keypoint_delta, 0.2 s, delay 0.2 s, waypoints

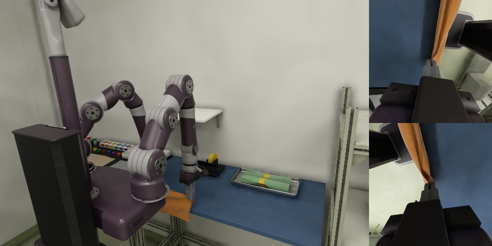R -13 608 956, -5 99 -9, 57 10 81, 4. L -213 608 1093, -5 99 -10, -56 -11 -82, 3. Base. Camera 1480, -2 27 96, 100 6 0

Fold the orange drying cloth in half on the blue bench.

R521512527498500499503501506 L525512534502501505497499498 B500500500
